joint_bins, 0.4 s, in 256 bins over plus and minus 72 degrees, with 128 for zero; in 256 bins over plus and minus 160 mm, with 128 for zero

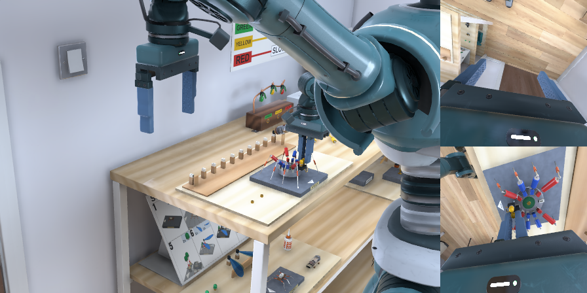R joints 30 76 -56 118 -113 75 -41, 334 -349 85, 0 0 -100, 99 -14 0, 9. L joints -28 126 41 119 121 -81 47, 371 265 372, 0 0 -100, 0 100 0, 110. Torso joints 480. Base. Camera -93 944 647, 44 -82 -37, -87 -49 3

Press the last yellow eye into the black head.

128 128 128 128 128 128 128 56 128 128 128 128 128 128 128 255 128 128 128 128
